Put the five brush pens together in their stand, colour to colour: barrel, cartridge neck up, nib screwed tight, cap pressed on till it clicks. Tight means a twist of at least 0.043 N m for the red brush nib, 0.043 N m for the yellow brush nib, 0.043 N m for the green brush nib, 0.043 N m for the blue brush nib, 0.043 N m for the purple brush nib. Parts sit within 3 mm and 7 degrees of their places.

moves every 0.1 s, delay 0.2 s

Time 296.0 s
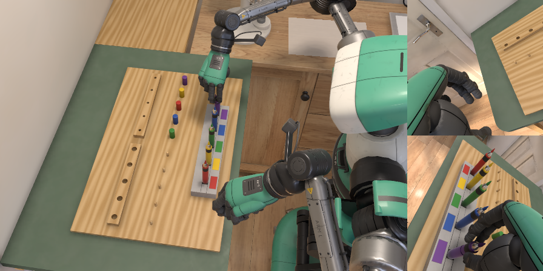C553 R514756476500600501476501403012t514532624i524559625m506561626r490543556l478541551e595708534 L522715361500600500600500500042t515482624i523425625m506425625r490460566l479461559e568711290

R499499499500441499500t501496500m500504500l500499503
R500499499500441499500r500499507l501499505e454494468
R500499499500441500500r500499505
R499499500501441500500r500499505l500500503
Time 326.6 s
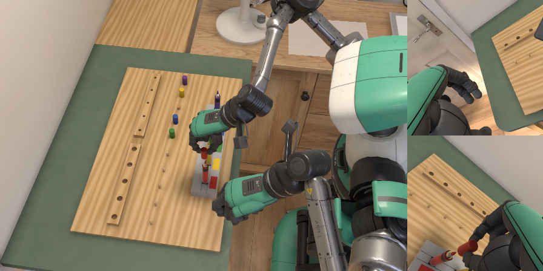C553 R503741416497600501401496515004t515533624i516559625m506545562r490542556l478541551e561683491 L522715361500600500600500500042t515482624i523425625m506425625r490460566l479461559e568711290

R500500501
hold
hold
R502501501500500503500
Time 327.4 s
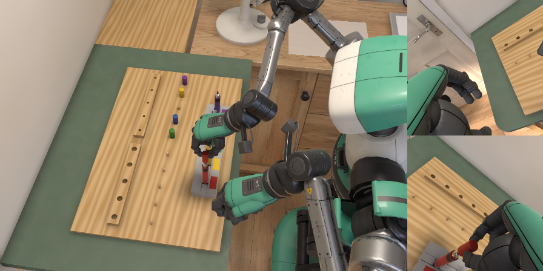C553 R504743415492600501401492515004t515534624i516560625m506545562r490543556l478542551e561683491 L522715361500600500600500500042t515482624i523425625m506425625r490460566l479461559e568711290

R500513500
R500511500
R500507500
R500503500
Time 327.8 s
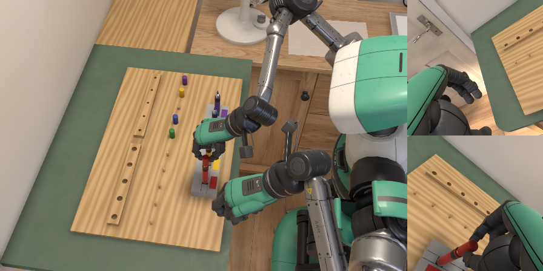C553 R504748415491600501401491515004t515534624i516560625m506545562r490543556l478542551e560684491 L522715361500600500600500500042t515482624i523425625m506425625r490460566l479461559e568711290

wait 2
Rt500505499i501495499
R500499500t500499500i500499500
Ri500501500
Rt500498500i500501500
Rt500498500i500502500
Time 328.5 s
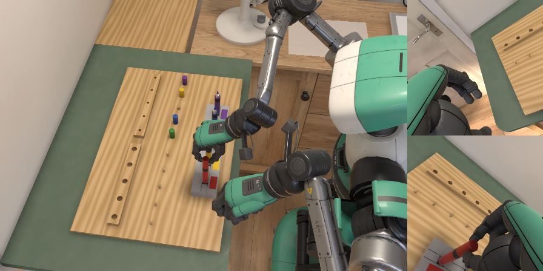C553 R504749415491600501401491515006t515532624i516561626m506545562r490543556l478542551e559685491 L522715361500600500600500500042t515482624i523425625m506425625r490460566l479461559e568711290

Rt500498500i499503500
Rt500492500i499508500m500499504r500498504l500499503
R501500499t500487500i499513500r500499503
R504502496t500487500i500513500m500499508r500498507l501498506
R507504492t500491500m500500505r500500504l500499503
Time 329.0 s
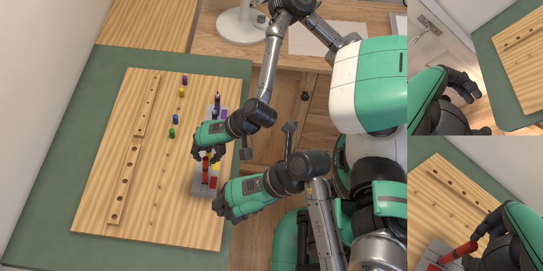C553 R504749415491600501401491515014t515527624i515567626m507545564r490542558l478541552e559685491 L522715361500600500600500500042t515482624i523425625m506425625r490460566l479461559e568711290

R507507491501500499500m500500506r500500504l500500503
R506509492m500500504r500500502l500500502
R503509495i500501500r500500502
R501507498m500500502
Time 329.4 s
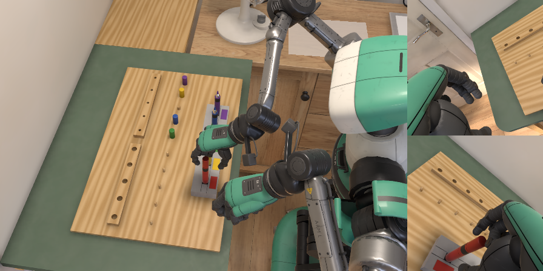C553 R507751412492600501401492515030t515516624i515578626m507544571r490542563l478540557e558684489 L522715361500600500600500500042t515482624i523425625m506425625r490460566l479461559e568711290

R500508500r500499502l501500501
R501511501
R501514501
R501518501l500499501
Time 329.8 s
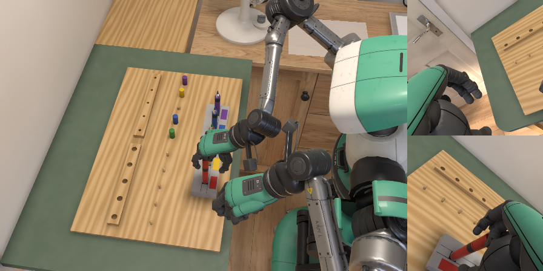C553 R507753411491600501401491515031t515515624i515578626m507544572r490541565l479540558e557685487 L522715361500600500600500500042t515482624i523425625m506425625r490460566l479461559e568711290

R501518502m499500503
R502517503m499500504
hold
Rm500500505
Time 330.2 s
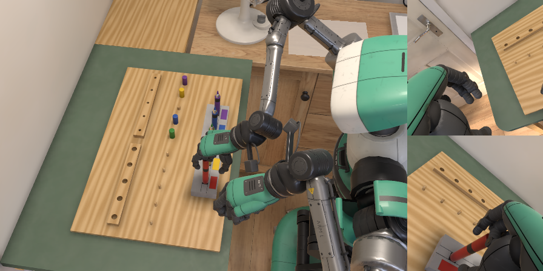C553 R507754412489599502402489515031t515515624i515578626m506544571r490540566l479539559e557685487 L523715361500600500600500500042t515482624i523425625m506425625r490460566l479461559e568711290

hold
Rm500499505
R501516502t500503500i500497500
R501511502t500504500i500496500m500499503
R501504501t501508499i501491499m500499501r500500498l500501498
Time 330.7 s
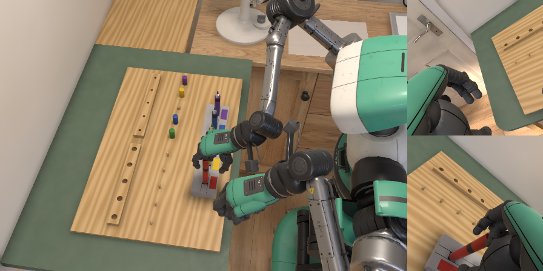C553 R507754412489599502402489515031t515515624i515578626m506544571r490540566l479539560e557685487 L523715361500600500600500500042t515482624i523425625m506425625r490460566l479461559e568711290

R501491501t501512498i501487498m500500497r500500497l501500497
R501477501t499500500i500501500m500500502r500500501l501500500e508491504
R500468503t499496501r500500502e511488506
R499470507i499507501m500500502l500500502
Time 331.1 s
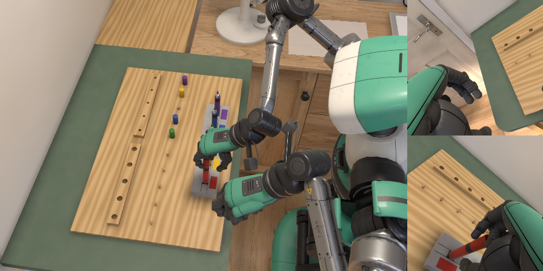C553 R507752412492600502401492515016t516525623i516568624m506544570r490540564l479539557e557685488 L522716361500600500600500500042t515482624i523425625m506425625r490460566l479461559e568711290

R496481519500501499500m500500502
R491490532500502499500
R488497544500503499500
R487500551499503499500
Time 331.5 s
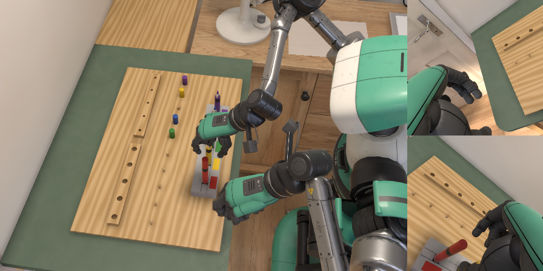C553 R506741417493600502402492516025t515519625i515575626m506543574r490540566l479539559e562682492 L522715361500600500600500500042t515482624i523425625m506425625r490460566l479461559e568711290

R487503554500503500500e519512537
R487506554500503500500e520513534
R487508553500503499500e519514530
R487509552500503499500
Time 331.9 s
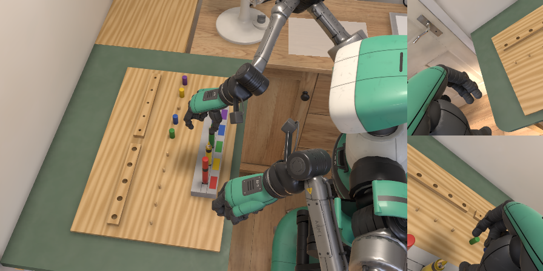C553 R501742438493600501402493520025t515519625i515575626m506543574r490540566l479539559e568686506 L522715361500600500600500500042t515482624i523425625m506425625r490460566l479461559e568711290

R487510552500503499500
R487512552500503500500
R487514552500503500500
R487515552501503500500
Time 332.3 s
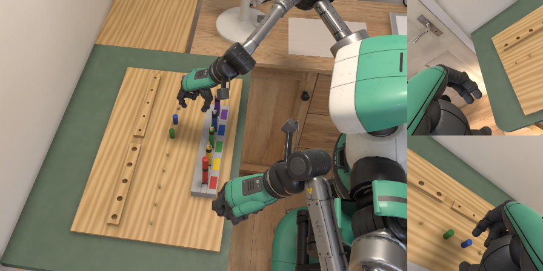C553 R496746459495600501403495524025t515519625i515575626m506543574r490540566l479539559e576693518 L522715361500600500600500500042t515482624i523425625m506425625r490460566l479461559e568711290

R487517551500503499500e515513514
R487519550500503499500e513513512
R488523548500503500500
R489526545500503500500
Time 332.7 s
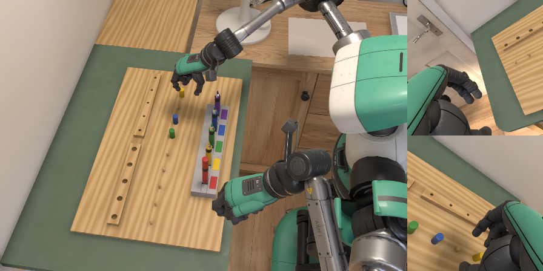C553 R490753481496600501404496527025t515519625i515575626m506543574r490540566l479539559e583700526 L522715361500600500600500500042t515482624i523425625m506425625r490460566l479461559e568711290

R491529537500503500500
R493529527
R496524515501501500500
R498516506
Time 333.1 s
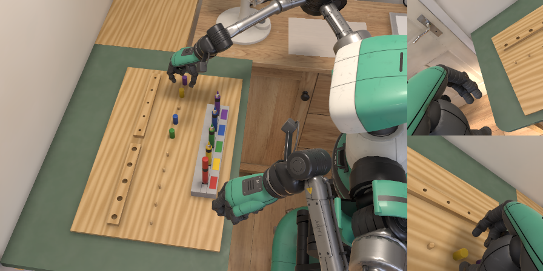C553 R486764497497600501405497531025t515519625i515575626m506543574r490540566l479539559e586707530 L522715361500600500600500500042t515482624i523425625m506425625r490460566l479461559e568711290

R500508501
hold
hold
hold
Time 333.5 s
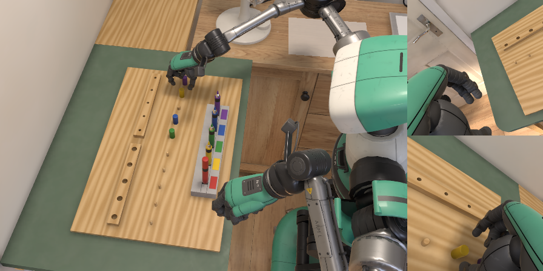C553 R486770500497600502405497532025t515519625i515575626m506543574r490540566l479539559e586709531 L522715361500600500600500500042t515482624i523425625m506425625r490460566l479461559e568711290

hold
hold
R499499499
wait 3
R501505500500500501500t500504500i500497500
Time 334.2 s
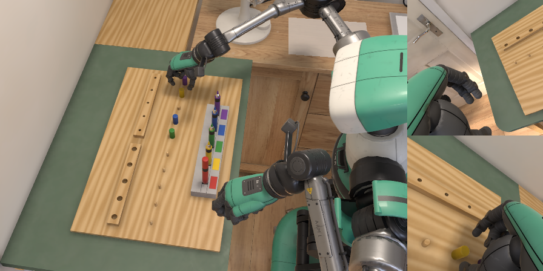C553 R485769500497600502405497532025t515519625i515575626m506543574r490540566l479539559e586709531 L522715361500600500600500500042t515482624i523425625m506425625r490460566l479461559e568711290

R501509500t500507500i500494500
R500513500
R500512500t500506500i500494500
R500510500t500505500i500494500
R500507500t500505500i500494500
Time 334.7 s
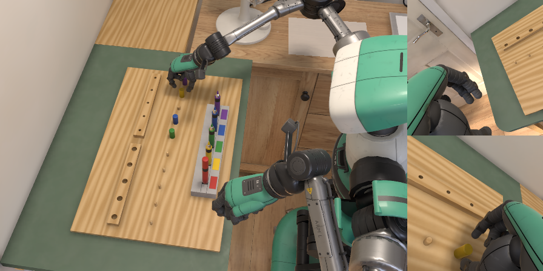C553 R485773500496600502405496531018t515524625i515570626m506543574r490540566l479539559e585710531 L522715361500600500600500500042t515482624i523425625m506425625r490460566l479461559e568711290

R500503500t500505500i500494500
Rt500505500i500494500
Rt500505500i500494500
Rt500505500i501493500
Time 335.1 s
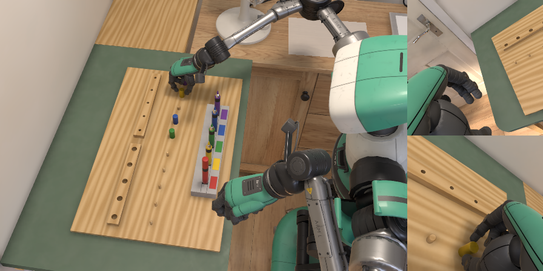C553 R485776500496600502405496531009t515530625i515564626m506543574r490540566l479539559e585711531 L522715361500600500600500500042t515482624i523425625m506425625r490460566l479461559e568711290

Rt501504498i501495498m500500499
Rt501508497i501491497m500500498r500500498l500500498
R500495500t501513495i502488495m500500497r500500497e501496499
R501489499i502489496m500500497l501500497e501494499
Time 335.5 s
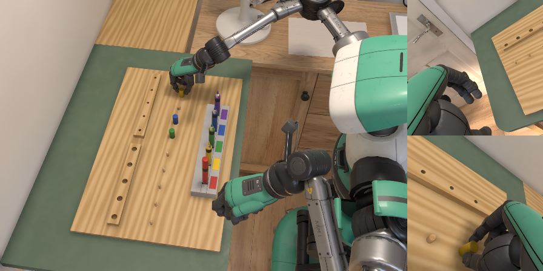C553 R485776500496600502405496531005t515532625i515560627m506544574r490540566l479539559e585711531 L522715361500600500600500500042t515482624i523425625m506425625r490460566l479461559e568711290

R502478494i502488496m500500497r500500497e501491498
R504471487m500500497r500500497l501501497
R507468475t502512497m500500497
R511469464m500500497r500500497l500500498
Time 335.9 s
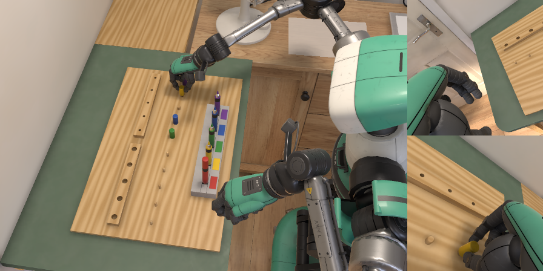C553 R486772499496600502405496532004t515533624i516560626m506544571r490540563l479539557e585709531 L522715361500600500600500500042t515482624i523425625m506425625r490460566l479461559e568711290

R513472457m500500497r500500497l500500498
R514475454
R514477453m500500497r500501497l500501498e486481485
R514479452e486478483
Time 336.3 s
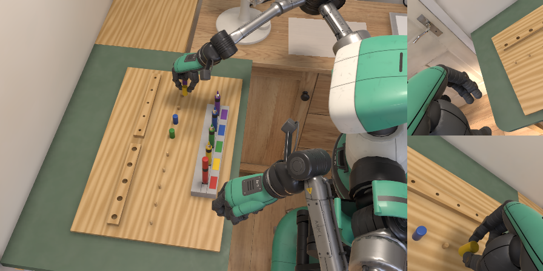C553 R489759486496600502405495532004t515533624i516560626m506544567r491540560l479540554e584704529 L522715361500600500600500500042t515482624i523425625m506425625r490460566l479461559e568711290

R515481452500500499500
R515482451m500501498r499501499l500501499
R515484451
R515485451
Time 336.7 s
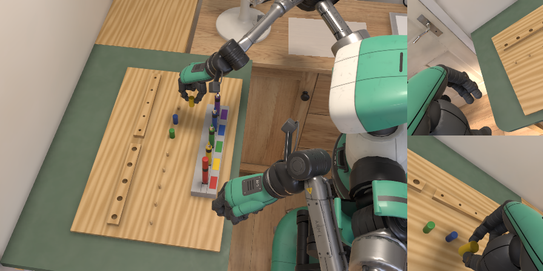C553 R495750467496600502405495532004t515533624i516560626m506544565r491541557l479541552e578696522 L522715361500600500600500500042t515482624i523425625m506425625r490460566l479461559e568711290

R515485450m500500499r500502499e484480471
R515486451e485480469
R513489456e486484470
R511493462e488488474
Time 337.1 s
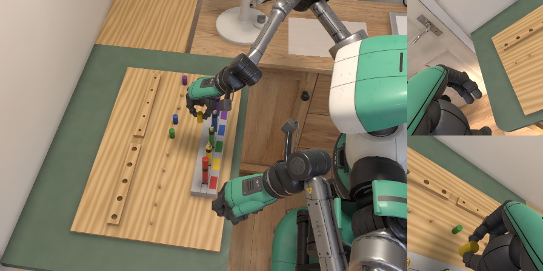C553 R501744447496600502405496532004t515533624i516560626m507545563r490542556l478541551e571688511 L522715361500600500600500500042t515482624i523425625m506425625r490460566l479461559e568711290

R508498475499500499500
R504502486
R502502495
hold
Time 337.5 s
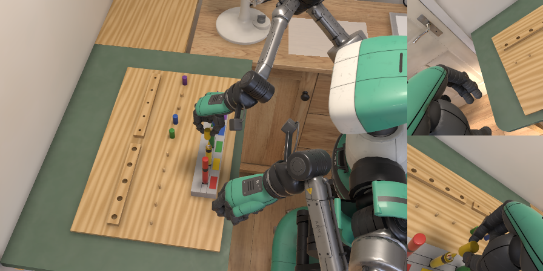C553 R506741431496600502405496532004t515533624i516560626m507545563r490543556l478541551e566683500 L522715361500600500600500500042t515482624i523425625m506425625r490460566l479461559e568711290

hold
hold
R501501501501500501500
R501503501502500503500
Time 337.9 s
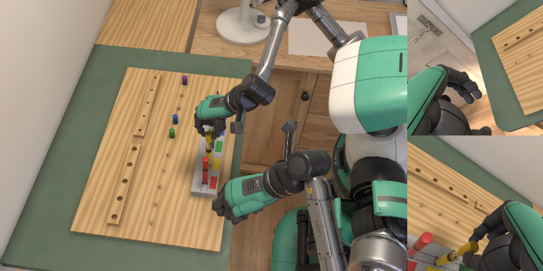C553 R506742430497600501405497532004t515533624i516560626m507545563r490543556l478541551e565683500 L522715361500600500600500500042t515482624i523425625m506425625r490460566l479461559e568711290

R501507500
R501510500
R501513500
R500513500
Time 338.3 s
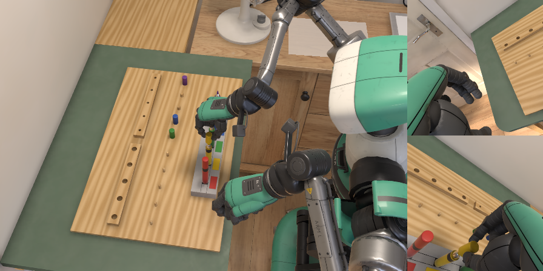C553 R506743430494600503405494532004t515533624i516560626m507545563r490543556l478541551e565683499 L522715361500600500600500500042t515482624i523425625m506425625r490460566l479461559e568711290

R500511500
R500507500
hold
hold
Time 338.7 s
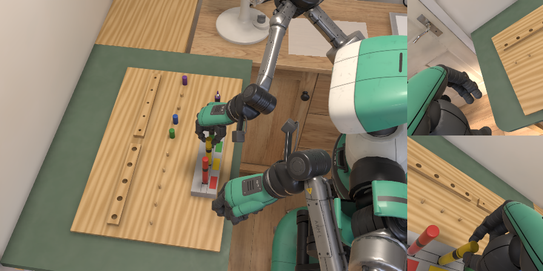C553 R506748430494600503405494532004t515533624i516560626m507545563r490543556l478541551e564685499 L522715361500600500600500500042t515482624i523425625m506425625r490460566l479461559e568711290

hold
Rt501506498i501494498
Rt500501500i500499500
Rt500499500i500501500
Rt500498500i500502500
Rt500498500i500502500
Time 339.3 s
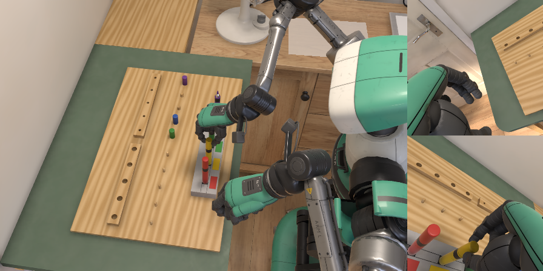C553 R506749430494600503405494532005t515533624i516560626m507545563r490543556l478541551e563685499 L522715361500600500600500500042t515482624i523425625m506425625r490460566l479461559e568711290

R500499500t500497500i499503500
Rt500493500i499508500m500499504r500498504l500500502
R501499500t500488500i499513500r500499503l500499503
R504502496t500487500i500514500m500499508r500498507l501498506
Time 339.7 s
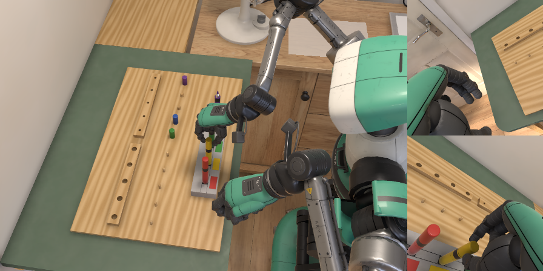C553 R506749430494600503405494532009t515530625i516563626m507545563r490543556l478541551e563685499 L522715361500600500600500500042t515482624i523425625m506425625r490460566l479461559e568711290

R506504492500500501500m500500505r500500504
R507508491m500500506r500500504l500500503
R506509492500500501500m500500504r500500502l500500502
R504509495r500500502l500500502
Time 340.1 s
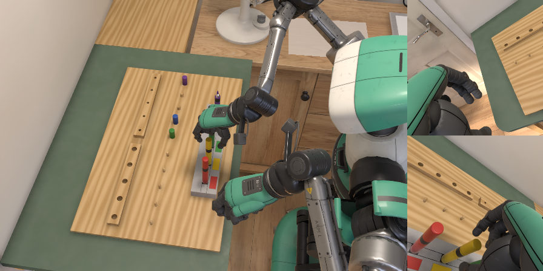C553 R507749429494600503405493532028t515517625i515577626m507544570r490541562l479540556e563685498 L522715361500600500600500500042t515482624i523425625m506425625r490460566l479461559e568711290

R501508498
R500509500r500499502
R500510500
R501513500
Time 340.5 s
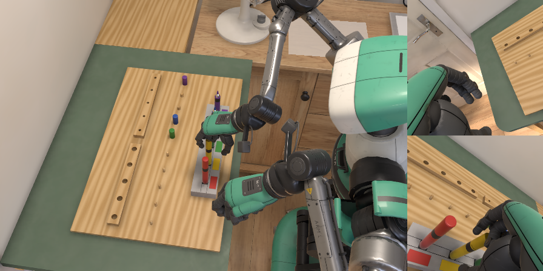C553 R509753426493600503406492532031t515515625i515579626m507544574r490541564l479539559e561685496 L522715361500600500600500500042t515482624i523425625m506425625r490460566l479461559e568711290

R501517501m499500503
R501517503
R502516504m499500504
hold
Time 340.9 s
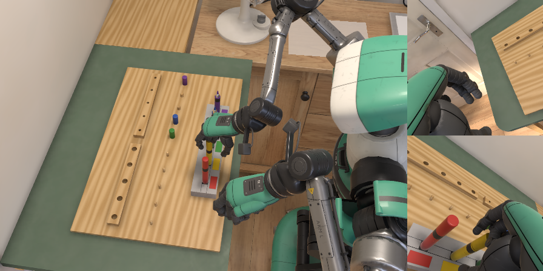C553 R509754426491600503406490532031t515515625i515579626m507544571r490540566l479540559e561686496 L523715361500600500600500500042t515482624i523425625m506425625r490460566l479461559e568711290

hold
Rm500500505
hold
R501514501t501503500i500496500
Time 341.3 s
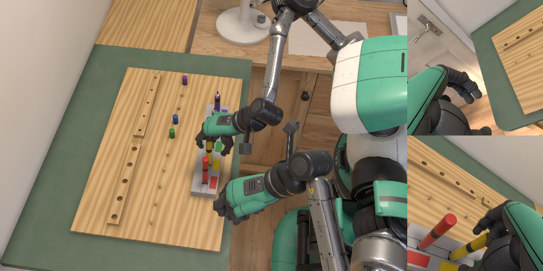C553 R509754427490599504406489532031t515515625i515579626m506544571r490540566l479540559e561686496 L523715361500600500600500500042t515482624i523425625m506425625r490460566l479461559e568711290

R501510501t500504499i500495499m500500503
R501502501t501509499i501491499m500499501r500500498l500500499
R501488501t501513498i501488498m500500497r500500497l501500497e506494503
R500474501t500499500i500501500m500500502r500500501l500500501e510490504
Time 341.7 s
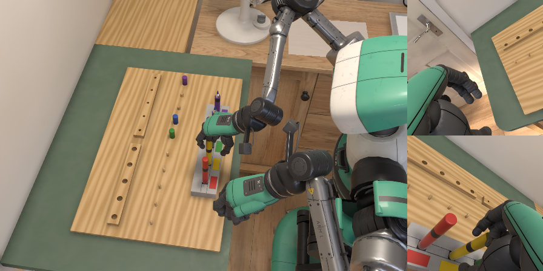C553 R509754427491600504406490532026t515518624i515575625m506544572r490540566l479540559e561686496 L523715361500600500600500500042t515482624i523425625m506425625r490460566l479461559e568711290

R497467503e511490506
R494473507t499493501m500500502r500500502l500500502
R483483518m500500502
R472492528499500499500
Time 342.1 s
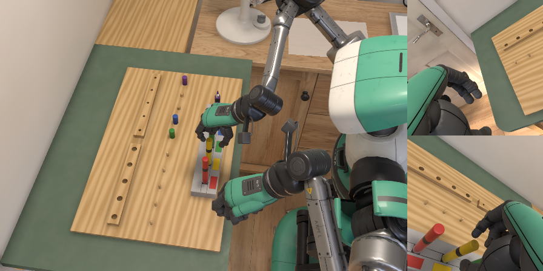C553 R508744428493600503406492532023t515520624i516573625m506544573r490540566l478539559e564683498 L522715361500600500600500500042t515482624i523425625m506425625r490460566l479461559e568711290

R464501537499500498500m500500501
R461508540
R462517539500500499500
R465525536e498517512
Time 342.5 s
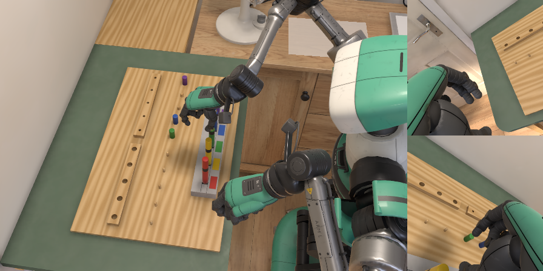C553 R497742440495600502405495532025t515519624i515575625m506544574r490540566l479539559e566686504 L522715361500600500600500500042t515482624i523425625m506425625r490460566l479461559e568711290

R469534532499500499500e496517509
R474540527
R482543518
R490542511
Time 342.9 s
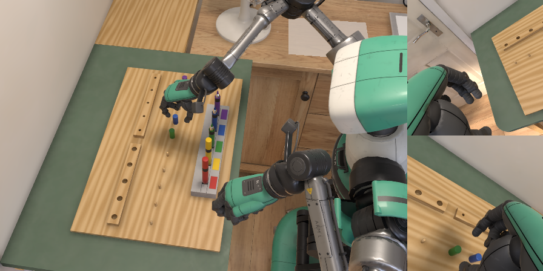C553 R483753454497600501405497532025t515519624i515575625m506544574r490540566l479539559e565693509 L522715361500600500600500500042t515482624i523425625m506425625r490460566l479461559e568711290

R496532504
R499520501
R500510499
hold
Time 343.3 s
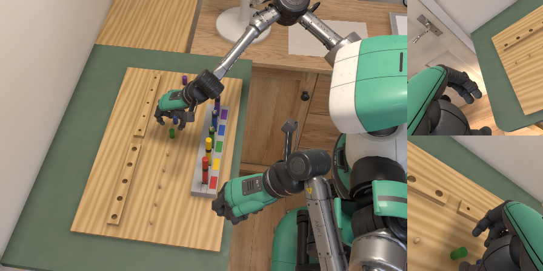C553 R479768458497600501405497532025t515519624i515575625m506544574r490540566l479539559e562700510 L522715361500600500600500500042t515482624i523425625m506425625r490460566l479461559e568711290

hold
R501499500
R501500500t500503500i499498500
R500504502t500505500i499496500
R499509503501500500500t500505500i500496500
